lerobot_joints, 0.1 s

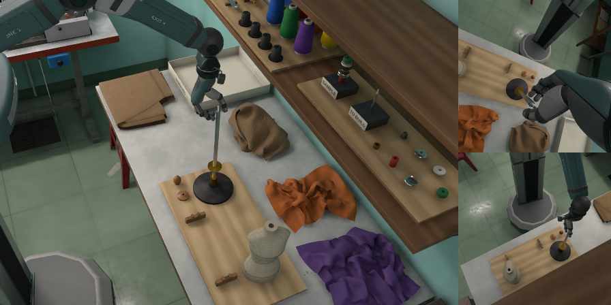R joints -2 56 71 54 -167, 698 1 377, 59 -12 -80, -79 15 -60, 28, tips 15 26 124, 24 69 126, 6 68 125. Torso joints 968. Camera 410 -994 1317, 22 65 -73, 97 -25 7
{"j1.pos": -2.1, "j2.pos": 55.6, "j3.pos": 70.6, "j4.pos": 54.0, "j5.pos": -166.7, "grip.pos": 29, "thumb_x.pos": 15.1, "thumb_y.pos": 25.7, "thumb_z.pos": 124.5, "index_x.pos": 23.9, "index_y.pos": 68.5, "index_z.pos": 125.6, "middle_x.pos": 6.0, "middle_y.pos": 68.4, "middle_z.pos": 124.9, "t1.pos": 967.7}

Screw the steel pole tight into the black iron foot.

{"j1.pos": -2.1, "j2.pos": 55.7, "j3.pos": 70.5, "j4.pos": 54.1, "j5.pos": -166.5, "grip.pos": 27, "thumb_x.pos": 15.1, "thumb_y.pos": 28.3, "thumb_z.pos": 124.5, "index_x.pos": 23.9, "index_y.pos": 65.5, "index_z.pos": 125.6, "middle_x.pos": 6.0, "middle_y.pos": 66.3, "middle_z.pos": 125.4, "t1.pos": 967.7}
